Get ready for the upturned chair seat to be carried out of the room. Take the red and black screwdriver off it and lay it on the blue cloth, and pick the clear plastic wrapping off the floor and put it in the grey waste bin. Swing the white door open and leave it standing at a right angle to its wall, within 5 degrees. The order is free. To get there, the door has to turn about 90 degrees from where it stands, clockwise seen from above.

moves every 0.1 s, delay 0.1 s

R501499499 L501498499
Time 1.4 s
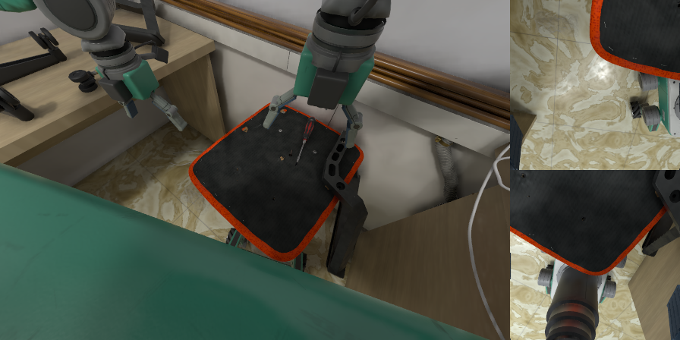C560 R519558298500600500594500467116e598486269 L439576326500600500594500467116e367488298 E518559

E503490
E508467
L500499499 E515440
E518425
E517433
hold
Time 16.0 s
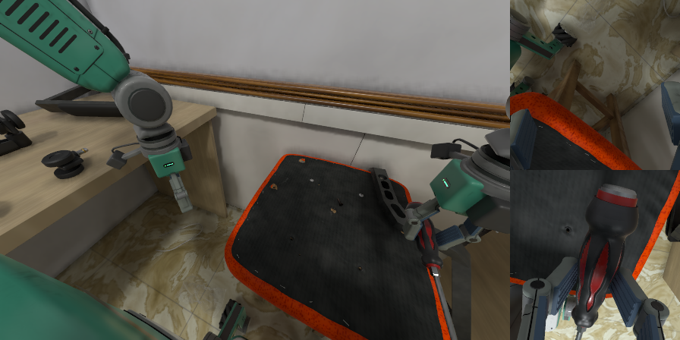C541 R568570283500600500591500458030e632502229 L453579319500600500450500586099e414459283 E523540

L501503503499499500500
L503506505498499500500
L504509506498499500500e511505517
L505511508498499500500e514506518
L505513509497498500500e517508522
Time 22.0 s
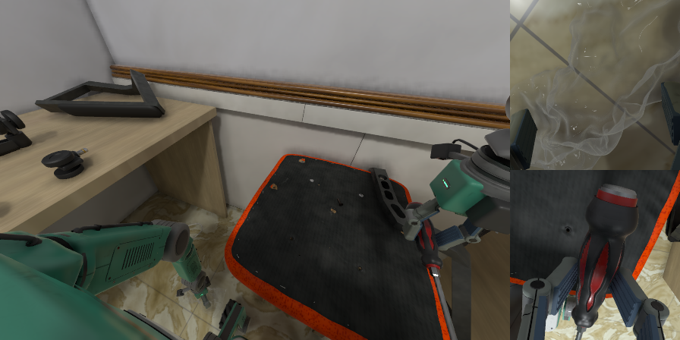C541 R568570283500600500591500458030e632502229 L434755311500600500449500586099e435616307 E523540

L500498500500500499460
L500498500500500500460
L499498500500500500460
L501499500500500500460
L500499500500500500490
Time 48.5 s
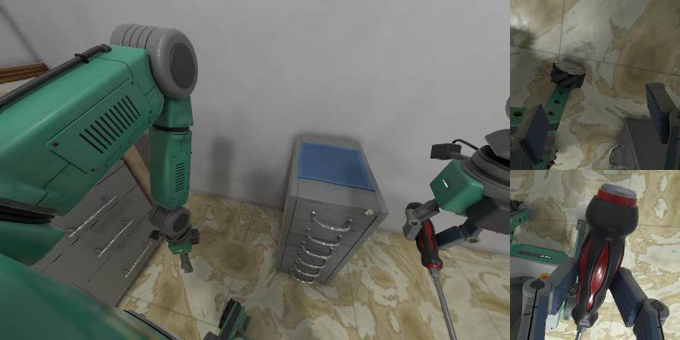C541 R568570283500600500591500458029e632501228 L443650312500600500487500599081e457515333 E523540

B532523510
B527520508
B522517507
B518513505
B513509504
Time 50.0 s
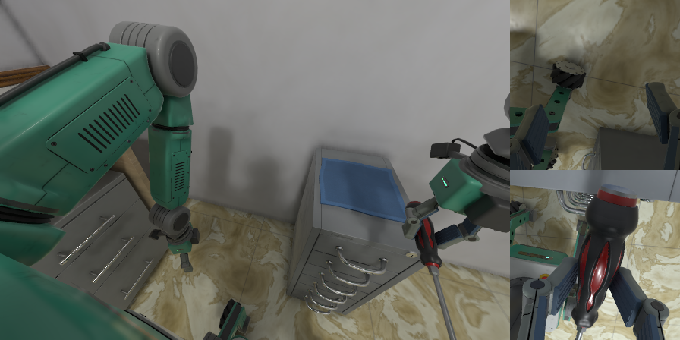C541 R568570284500600500590500457029e631501229 L443649313500600500489500599081e457513333 E523540

R515502543501513500500 L499457511500516500500
R517503548501515500500 L499452513500519500500
R517503549501515499500 L499451513500519500500
R517503548501515499500 L499452513500518500500
R517502549501515499500 L499453513500518500500
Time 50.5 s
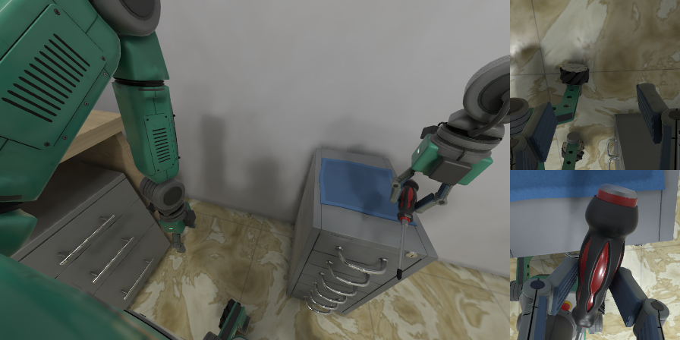C541 R577572305499600499578500438029e627504239 L443628319500600500517500599069e450489322 E523540

R518502549501516500500 L500452512500519500500
R518503549501516500500 L500452512500519500500
R517503548501515499500 L500452513500518500500e451471466
R516503548501515499500 L500452513499518500500e447478468
R515508546501515499500 L499452514500519500500e448484469
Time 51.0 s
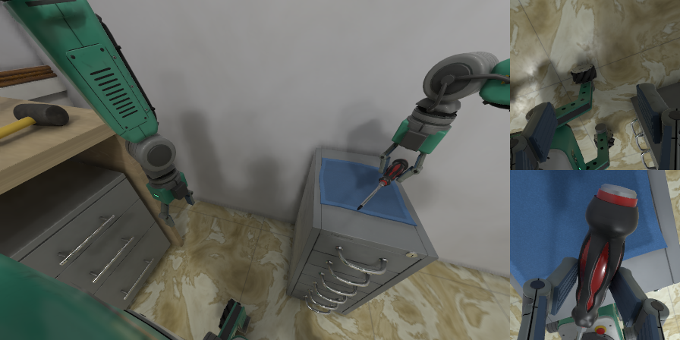C541 R587575333500600499557500418029e616510256 L443602326500600501550500586069e424466300 E523540

R514516540501515499500 L500454512500518500500
R510529528501510499500 L500461510500515500500
R506538515 L501471507499511500500
R503538505 L501484504
R501531501
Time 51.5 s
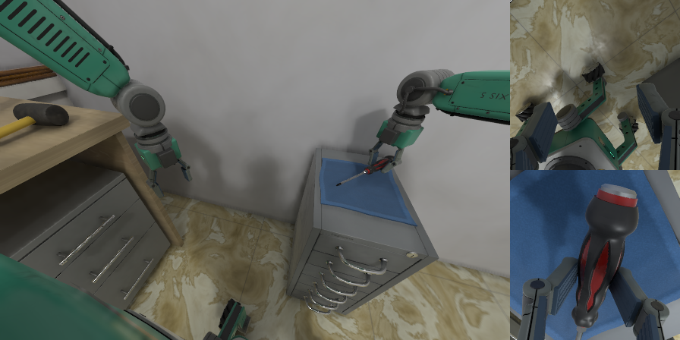C541 R593586347500600499542499409029e609520265 L443584331500600500570500571069e409463290 E523540

R500521499 L501498499500500500500
R500513498
R500505498
hold
R500498499
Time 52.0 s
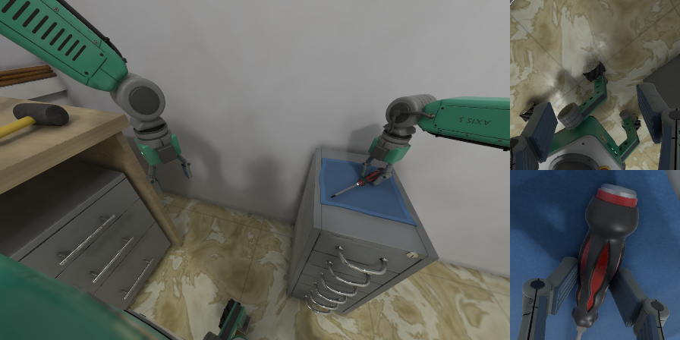C541 R593597348500600500542500409029e610525266 L444582331500600500571500570069e408463289 E523540

hold
hold
hold
R501498499
L501498499
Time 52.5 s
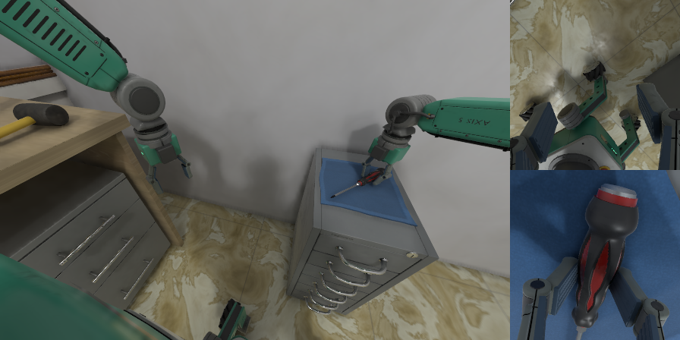C541 R593597348500600500542500409029e610525266 L444582331500600500571500570069e408463289 E523540

R501498498
hold
hold
hold
R500499499
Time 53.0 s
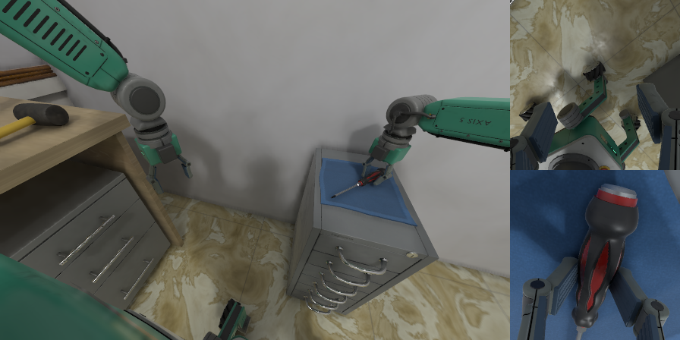C541 R593597348500600500542500409029e610525266 L444582331500600500571500570069e408463289 E523540

R500501499
R500504499
R500505499
R500504499
R500504499
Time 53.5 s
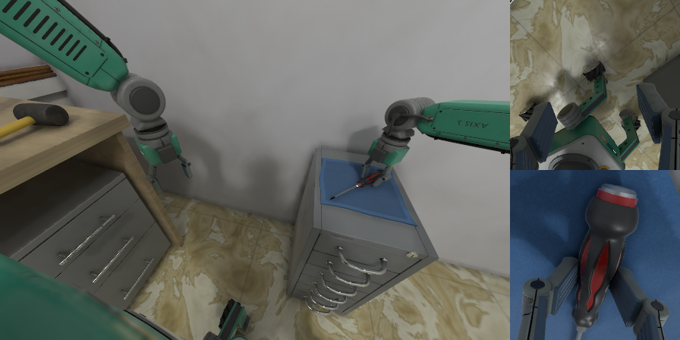C541 R593599348500600500542500409029e610526266 L444582331500600500571500570069e408463289 E523540

R500506499
R500498499
hold
hold
hold
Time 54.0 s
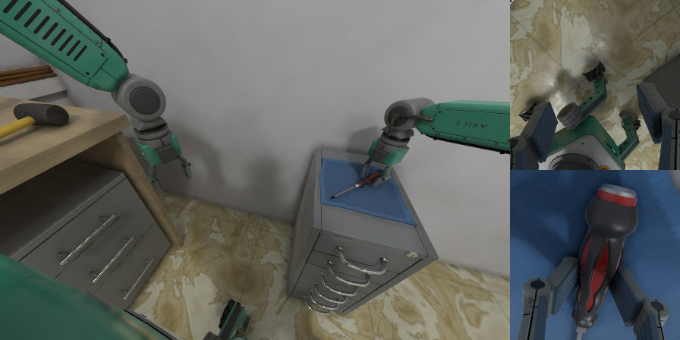C541 R593599348501600500542500409029e610526266 L444582332500600500571500570069e408463290 E523540

hold
hold
R500499499500500501528
hold
hold
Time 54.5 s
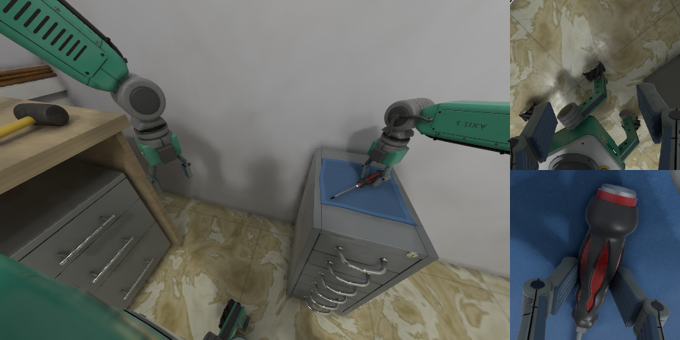C541 R593599348500600500542500409029e610526266 L444582332500600500571500570069e408463290 E523540

hold
hold
hold
hold
hold
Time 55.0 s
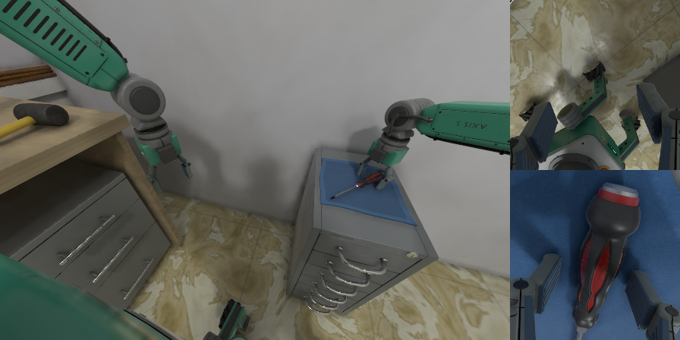C541 R593599348500600500542500409058e610527266 L444582331500600500571500570069e408463290 E523540

R501487498
R501475498
R500458499
R500450496
R501447487501498499500
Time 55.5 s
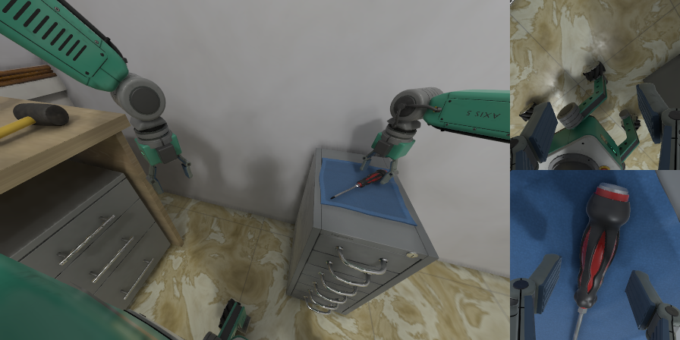C541 R593588348500600500542500409058e610520264 L444582331500600500571500570069e408463289 E523540

R502453475500497499500
R503467461500495500500
R504481451500492501500
R505492444500491500500
R504495443499492500500
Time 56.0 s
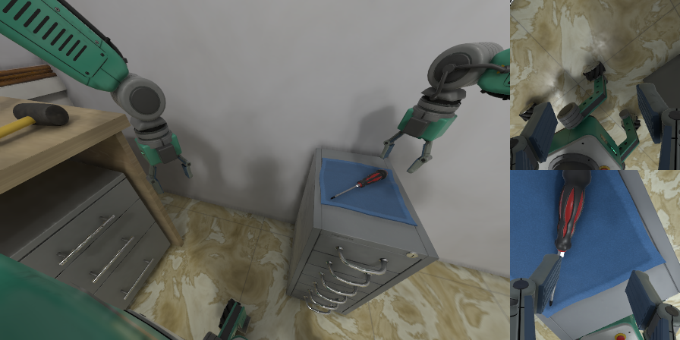C541 R594571333501600501549501413058e619509252 L444582331500600500571500570069e408463290 E523540

R503497443499492500500
R504497444499492501500
R504497443499492501500
R504496442499492500500
R504496442499491500500
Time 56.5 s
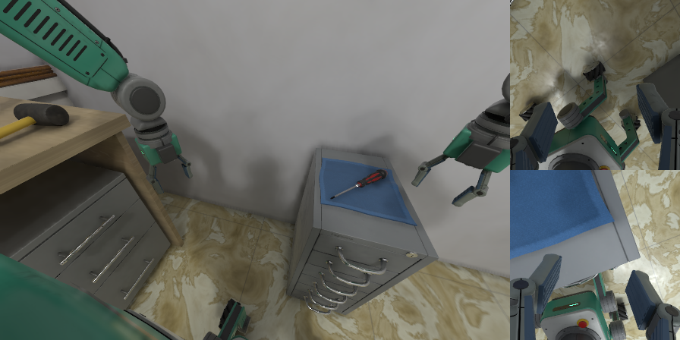C541 R595569302500600501562501421058e636506225 L444582332500600500571500570069e408463290 E523540

R504497444499491500500
R504497443499492500500
R504497445499492500500
R503497454499493501500
R502498467498495501500
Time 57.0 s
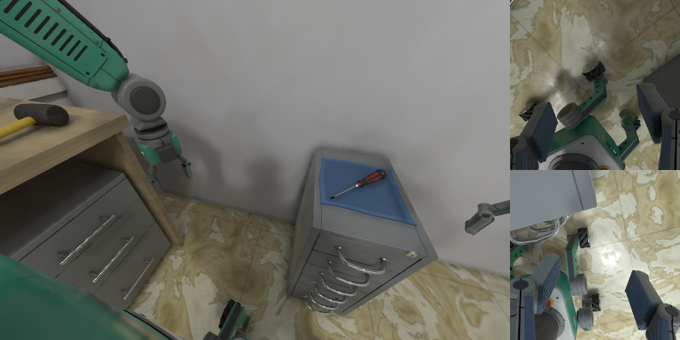C541 R596568277501600502572501430058e643509206 L444582332500600500571500570069e408463290 E523540

R500499482
hold
hold
hold
hold
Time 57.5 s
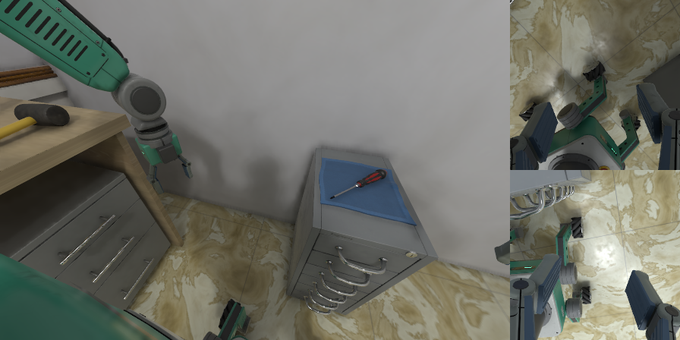C541 R596568268500600500575500434058e644511198 L444582332500600500571500570069e408463290 E523540

hold
hold
hold
B500499499
B500496498
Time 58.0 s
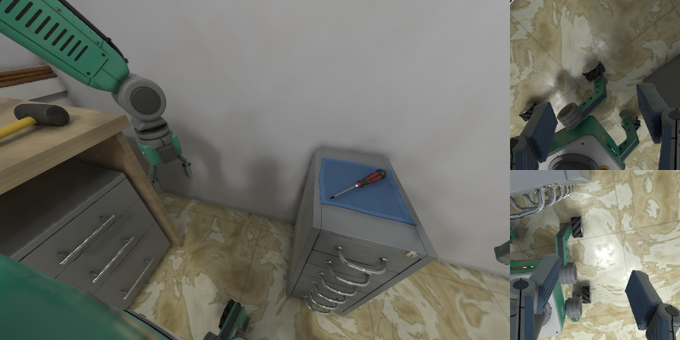C541 R596568268500600500575500434058e644511199 L444582332500600500571500570069e408463290 E523540

B499491495
R500499499 B498486493
B497481490
B497476487
B496472484
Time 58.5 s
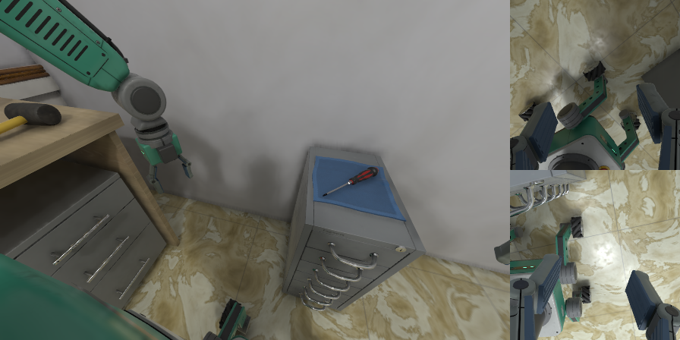C541 R597568268500600500575500434058e645511198 L444583332500600500571500570069e409463290 E523540

B496468481
B495464479
B494459477
B493455474
B493451472
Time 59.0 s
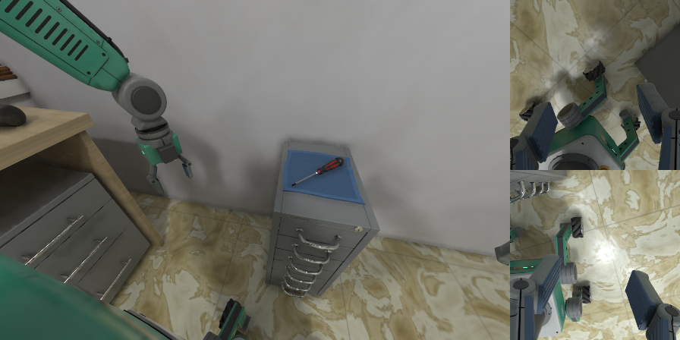C541 R597568268500600500575500434058e647511195 L444583332500600500571500570069e412463289 E523540

B493447470
B492443468
B491441466
B490438464
B490434462
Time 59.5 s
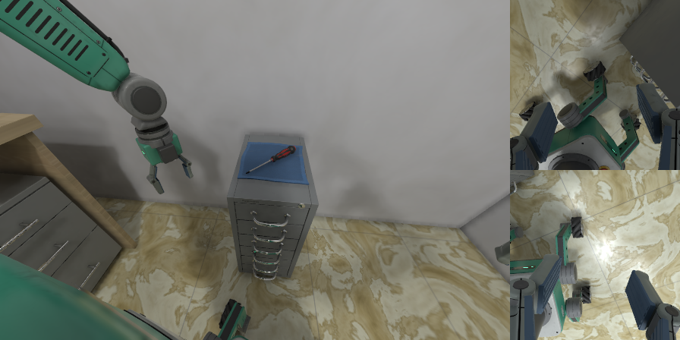C541 R597568268500600500575500434058e647511194 L444582332500600500571500570069e413463289 E523540

B489431461
B489430460
B488428459
B488425457
B488424456
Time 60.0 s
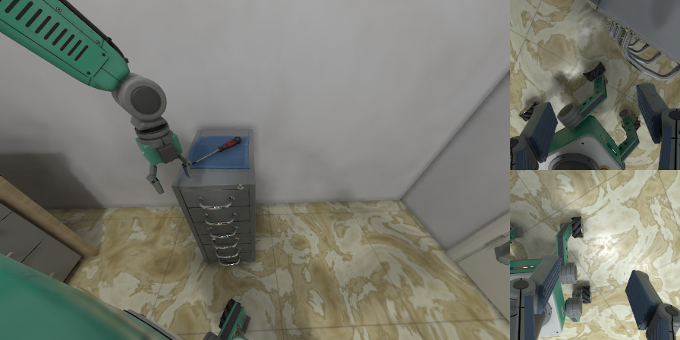C541 R596568268500600500575500434058e645511198 L444582332500600500571500570069e409463290 E523540

B488423455
B487422455
B487421455
B487420455
B487421455
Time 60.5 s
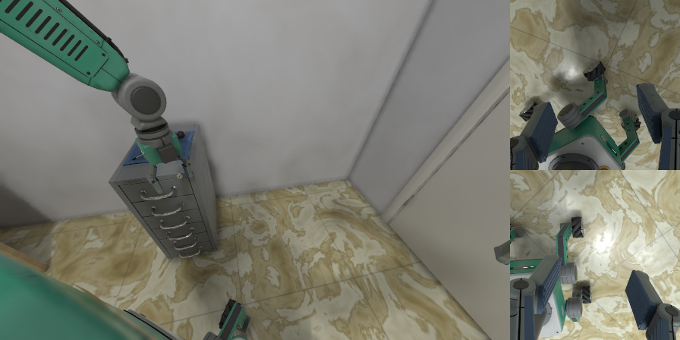C541 R596568268500600500575500434058e645511198 L444583332500600500571500570069e409463290 E523540

B487421455
B487422455
B488422455
B488423456
B488425457
